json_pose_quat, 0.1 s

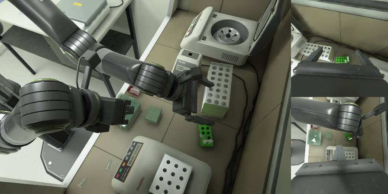R 610 59 356, 23 51 -83, 94 9 31, 0. L 777 215 244, 71 32 -63, 33 -94 -12, 110. Camera 772 -93 782, -28 41 -87, 89 44 -9
{"right": {"position": [0.610, 0.059, 0.356], "rotation": [0.079, -0.613, -0.734, -0.280], "gripper": 0.000}, "left": {"position": [0.777, 0.215, 0.244], "rotation": [0.124, -0.894, -0.126, -0.413], "gripper": 0.110}}

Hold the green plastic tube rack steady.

{"left": {"position": [0.786, 0.203, 0.245], "rotation": [0.091, -0.904, -0.191, -0.373]}}
